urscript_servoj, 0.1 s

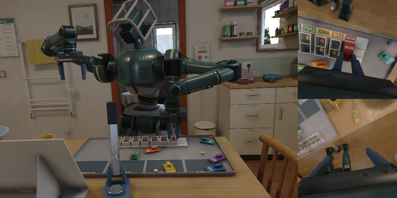R joints 135 55 -107 117 -58 98 -120, 351 -224 1111, 0 0 -100, 0 -100 0, 110. L joints 80 64 -95 120 -96 82 69, 360 260 847, -9 -2 -100, -22 97 0, 24. Torso joints 360. Base. Camera 1239 435 1191, -94 -30 -19, -29 95 -5
servoj([2.3648, 0.9611, -1.8653, 2.0418, -1.0123, 1.7028, -2.0910]) # right
rq_move(0) # right
servoj([1.4035, 1.1230, -1.6601, 2.0933, -1.6696, 1.4330, 1.2006]) # left
rq_move(200) # left
set_torso([0.360])
set_base([0.000, 0.000, 0.0000])

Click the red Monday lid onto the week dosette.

servoj([2.3645, 0.9610, -1.8654, 2.0410, -1.0125, 1.7029, -2.0917]) # right
servoj([1.4347, 1.0853, -1.6397, 2.0789, -1.6457, 1.4774, 1.0572]) # left
